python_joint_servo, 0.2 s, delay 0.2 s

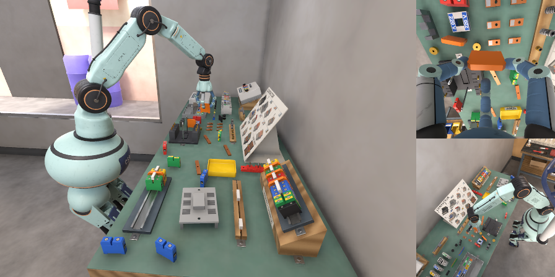R joints -33 29 89 -4 54 79, 451 295 979, 1 2 -100, 72 -70 -1, 49, tips 0 -38 146, 32 23 146, -18 10 142. Torso joints 272. Base. Camera 369 -856 1328, 8 90 -44, 100 -8 1
arm.servo_j([-0.568, 0.514, 1.545, -0.078, 0.949, 1.381])
arm.gripper.move(0.049)
arm.move_thumb(0.000, -0.038, 0.146)
arm.move_index(0.032, 0.023, 0.146)
arm.move_middle(-0.018, 0.010, 0.142)
torso.move(0.272)
base.move(0.000, 0.000, 0.000)

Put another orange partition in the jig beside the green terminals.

arm.servo_j([-0.432, 0.330, 1.854, -0.067, 0.819, 1.223])
arm.gripper.move(0.040)
arm.move_thumb(0.000, -0.033, 0.145)
arm.move_index(0.030, 0.013, 0.145)
arm.move_middle(-0.027, 0.016, 0.145)
